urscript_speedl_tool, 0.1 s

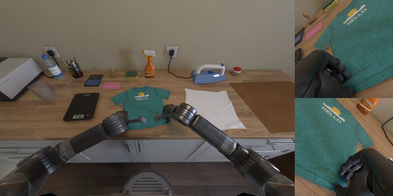R 111 553 339, 0 100 0, -17 0 99, 20, tips 15 28 124, 21 63 125, 4 64 125, -12 62 122, -28 64 109. L -119 553 301, 0 100 0, 16 0 -99, 19, tips 15 -28 124, 21 -63 125, 4 -62 125, -12 -62 122, -28 -64 109. Base. Head 0 48. Camera 1479, 0 74 67, 100 0 0

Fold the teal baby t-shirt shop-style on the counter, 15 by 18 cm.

speedl(in_tool([0.000, 0.000, 0.000, 0.00, 0.00, 0.00]), a=5) # right
rq_move(220) # right
set_thumb([-0.002, 0.025, 0.000]) # right
set_index([0.000, -0.016, 0.000]) # right
set_middle([0.000, -0.014, 0.000]) # right
set_ring([0.000, -0.017, 0.000]) # right
set_little([0.000, -0.018, 0.000]) # right
speedl(in_tool([0.000, 0.000, 0.000, 0.00, 0.00, 0.00]), a=5) # left
rq_move(225) # left
set_thumb([0.000, -0.012, 0.000]) # left
set_index([0.000, 0.015, -0.001]) # left
set_middle([0.000, 0.017, 0.000]) # left
set_ring([0.000, 0.017, 0.000]) # left
set_little([0.000, 0.018, 0.000]) # left
set_base([0.000, 0.000, 0.00])
set_head([0.00, 0.00])
